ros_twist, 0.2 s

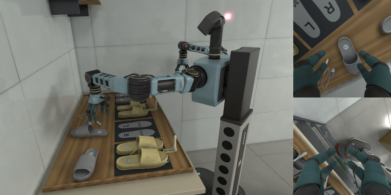R 398 -243 200, 0 0 -100, -94 -34 0, 27, tips 18 -21 131, 19 22 131, -19 21 131, -19 -21 131. L 463 513 122, 0 0 -100, -23 97 0, 79, tips 19 47 131, 19 -48 131, -19 -47 131, -19 48 131. Base. Camera -381 1054 599, 62 -69 -37, -75 -66 -3

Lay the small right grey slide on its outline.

right_twist: {linear: {x: 0.000, y: 0.000, z: 0.000}, angular: {x: 0.00, y: 0.00, z: 0.00}}
right_gripper: {position: 0.026}
right_thumb: {thumb_x: 0.000, thumb_y: 0.000, thumb_z: 0.000}
right_index: {index_x: 0.000, index_y: 0.000, index_z: 0.000}
right_middle: {middle_x: 0.000, middle_y: 0.000, middle_z: 0.000}
right_ring: {ring_x: 0.000, ring_y: 0.000, ring_z: 0.000}
left_twist: {linear: {x: 0.013, y: 0.057, z: -0.018}, angular: {x: -0.03, y: 0.00, z: 1.03}}
left_gripper: {position: 0.079}
left_thumb: {thumb_x: 0.000, thumb_y: 0.000, thumb_z: 0.000}
left_index: {index_x: 0.000, index_y: 0.000, index_z: 0.000}
left_middle: {middle_x: 0.000, middle_y: 0.000, middle_z: 0.000}
left_ring: {ring_x: 0.000, ring_y: 0.000, ring_z: 0.000}
cmd_vel: {linear: {x: 0.000, y: 0.000}, angular: {z: 0.00}}
